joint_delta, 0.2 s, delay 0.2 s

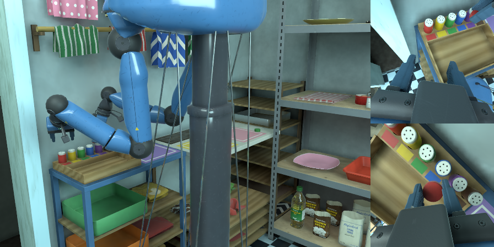R joints -31 18 95 7 -95 -19, 517 79 851, 21 27 -94, 79 -61 0, 36. L joints 45 -11 137 45 -105 -55, 388 309 936, 61 -36 -71, -50 -86 0, 60. Torso joints 638. Base. Camera -889 970 1323, 66 -71 -24, -74 -68 -1

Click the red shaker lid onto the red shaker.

R438593359514546456464 L500500500501500500500 B500500500
